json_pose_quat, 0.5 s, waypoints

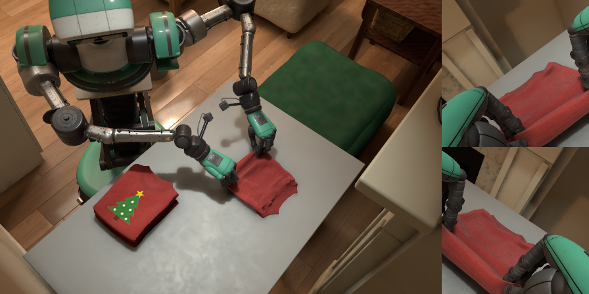R 532 334 830, 4 29 -96, 70 68 23, 1, tips 16 37 124, 22 52 126, 3 55 125, -12 45 120, -28 49 110. L 458 449 831, 29 -5 -96, -88 -40 -25, 3, tips 15 -35 124, 21 -53 126, 5 -53 125, -13 -49 123, -28 -49 109. Base. Camera 1144 99 1952, -54 17 -83, 23 97 5
{"right": {"position": [0.532, 0.334, 0.830], "rotation": [0.037, -0.374, -0.916, -0.141], "gripper": 0.001, "thumb": [0.016, 0.037, 0.124], "index": [0.022, 0.052, 0.126], "middle": [0.003, 0.055, 0.125], "ring": [-0.012, 0.045, 0.120], "little": [-0.028, 0.049, 0.110]}, "left": {"position": [0.458, 0.449, 0.831], "rotation": [0.061, -0.826, 0.544, -0.135], "gripper": 0.003, "thumb": [0.015, -0.035, 0.124], "index": [0.021, -0.053, 0.126], "middle": [0.005, -0.053, 0.125], "ring": [-0.013, -0.049, 0.123], "little": [-0.028, -0.049, 0.109]}, "base": [0.000, 0.000, 0.000]}

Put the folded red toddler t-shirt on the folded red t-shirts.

{"right": {"position": [0.556, 0.345, 0.992], "gripper": 0.000, "thumb": [0.020, 0.073, 0.106], "index": [0.019, 0.028, 0.114], "middle": [0.004, 0.045, 0.121], "ring": [-0.012, 0.044, 0.119], "little": [-0.028, 0.049, 0.109]}, "left": {"position": [0.481, 0.460, 0.998], "gripper": 0.000, "thumb": [0.020, -0.072, 0.106], "index": [0.019, -0.032, 0.115], "middle": [0.005, -0.043, 0.120], "ring": [-0.012, -0.047, 0.122], "little": [-0.027, -0.049, 0.109]}}
